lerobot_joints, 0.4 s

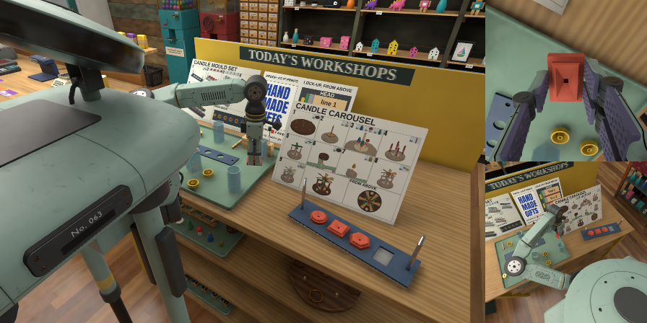R joints -51 107 72 116 67 98 -2, 624 -75 109, -1 0 -100, -92 -39 0, 36. Torso joints 618. Base. Camera -120 -442 652, 72 40 -56, 48 -88 -2
{"j1.pos": -50.9, "j2.pos": 107.1, "j3.pos": 72.3, "j4.pos": 115.5, "j5.pos": 66.6, "j6.pos": 98.1, "j7.pos": -1.8, "grip.pos": 30, "t1.pos": 618.1, "forward.pos": 0.0, "left.pos": 0.0, "turn_left.pos": 0.0}

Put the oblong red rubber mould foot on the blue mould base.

{"j1.pos": -35.4, "j2.pos": 114.0, "j3.pos": 75.3, "j4.pos": 104.9, "j5.pos": 62.7, "j6.pos": 97.1, "j7.pos": -16.9, "grip.pos": 22, "t1.pos": 618.2, "forward.pos": 0.0, "left.pos": -0.1, "turn_left.pos": 0.0}
